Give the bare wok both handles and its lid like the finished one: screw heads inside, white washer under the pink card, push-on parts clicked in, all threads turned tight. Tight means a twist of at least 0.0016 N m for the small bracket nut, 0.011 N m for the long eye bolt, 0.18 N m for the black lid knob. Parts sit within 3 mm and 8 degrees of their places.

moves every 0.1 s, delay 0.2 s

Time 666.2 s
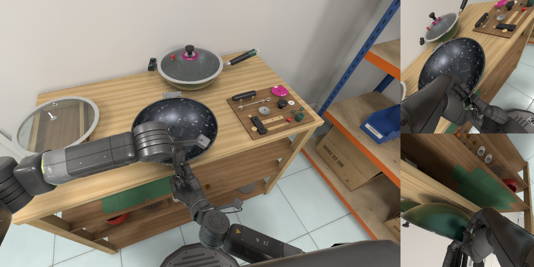C552 R487638327464463585467591526000t517536607i519556608m506544574r490540566l479539560e579627247 L486633323510597479499479402034t515478624i521427625m504431625r488431622l472430609e404587286 E490552

Rt500502499i500499498m500500498r500500498l500500498
Rm500500497r500500497
Rt500502499i500498499m500500497r500500497l500500497
Rm500500497r500500497
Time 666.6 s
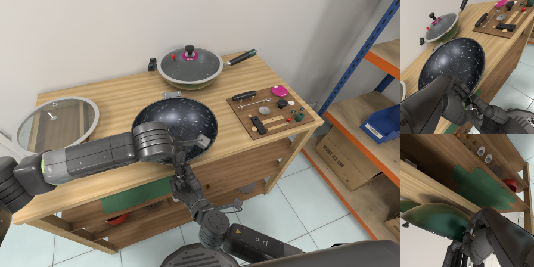C552 R487638327464463585467591526000t517535606i519555608m506544573r490540565l479539558e579627247 L486633323511597479499479402034t515478624i521427625m504431625r488432622l472430609e405587286 E490552

Rm500500497l500500498
Rr500501498l500501498
Lr500502499
hold
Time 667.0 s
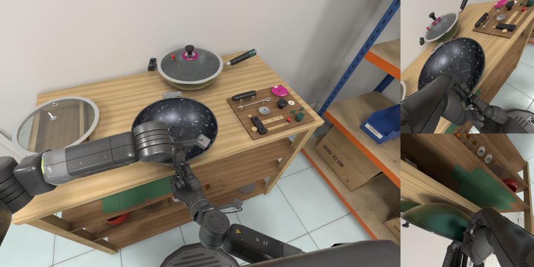C552 R487638327464463585467591526000t517536605i519555608m506544569r490540562l479540556e579627247 L486633323510597479499479402034t515478624i521427625m504431625r488432622l472430609e405587286 E490552

hold
Rt501501500 Lr500501500
hold
hold
Rt500501500
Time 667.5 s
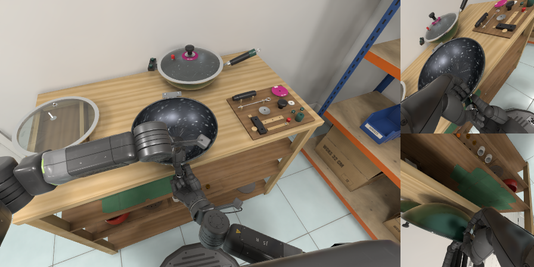C552 R487638327464463585467591526000t517536605i519555608m506544569r490541561l479541555e579627247 L486633323511597479499479402034t515478624i521427625m504431625r488432621l472430609e405587286 E490552

hold
hold
hold
hold
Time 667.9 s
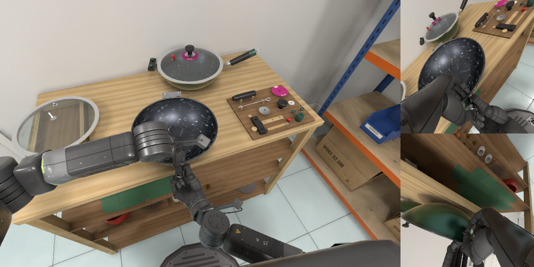C552 R487638327464463585467591526000t517536606i519555608m506544569r490541561l479541555e579627247 L486633323511597479499479402034t515478624i521427625m504431625r488432621l472430609e405587286 E490552

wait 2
Rt500502499i500499499m500500501r500500501l500500501
Rt500499500i500504500m500500502r500500502l500500502
Rt500497500i501505500m500500503r500500503
Rt498498500i503504500m500500503r500500503l500500502
Rt494499500i505500500m500500503
Rt492501500i507497500r500500502l500500502
